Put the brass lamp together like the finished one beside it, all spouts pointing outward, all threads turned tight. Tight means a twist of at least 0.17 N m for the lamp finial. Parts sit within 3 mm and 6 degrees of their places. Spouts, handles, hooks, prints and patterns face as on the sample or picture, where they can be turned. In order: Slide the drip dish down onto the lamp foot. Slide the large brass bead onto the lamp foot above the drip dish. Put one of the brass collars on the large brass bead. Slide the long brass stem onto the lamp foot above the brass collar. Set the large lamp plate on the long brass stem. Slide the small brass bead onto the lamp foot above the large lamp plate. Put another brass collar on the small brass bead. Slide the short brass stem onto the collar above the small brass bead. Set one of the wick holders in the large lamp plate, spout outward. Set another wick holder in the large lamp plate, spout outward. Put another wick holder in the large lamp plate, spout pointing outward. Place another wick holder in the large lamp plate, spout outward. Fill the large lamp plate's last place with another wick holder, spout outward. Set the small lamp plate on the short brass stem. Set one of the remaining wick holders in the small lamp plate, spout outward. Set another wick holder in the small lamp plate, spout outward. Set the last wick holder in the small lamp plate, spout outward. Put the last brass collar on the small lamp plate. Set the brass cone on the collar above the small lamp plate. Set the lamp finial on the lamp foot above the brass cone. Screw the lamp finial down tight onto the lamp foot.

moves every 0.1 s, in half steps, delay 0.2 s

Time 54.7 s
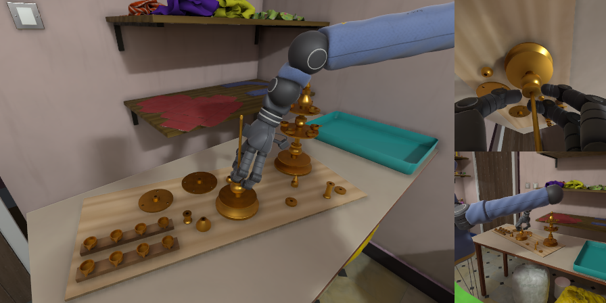C529 R511594379460591487509490401026t500472660i515530661m485509658e651491387

Rt500499499i500499497m500514501
Ri500496497m500502501
hold
hold
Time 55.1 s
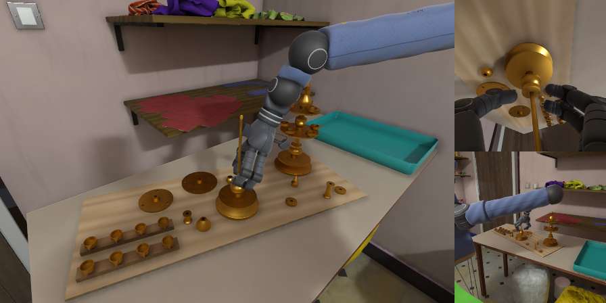C529 R511594379460591487509490401045t500467659i515534661m485534660e651491387

hold
Rm500499500
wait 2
R508484497t500501499i500499499
R516472497t500506498i500495498m500496499
R528468496500502500500t500504500i500496500m500497500
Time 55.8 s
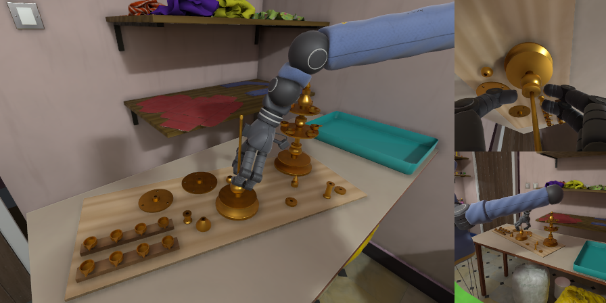C529 R511594379460591487509490401043t500467659i515532660m485532660e652491387

R541472496498504501500t500505499i500496499m500496499
R563490497498508501500t500511496i500491497m500491497e572514476
R583510496496512501500t500500499i500498500m500498500e590528468
R592518503496516501500t500505499i500494499m500495499
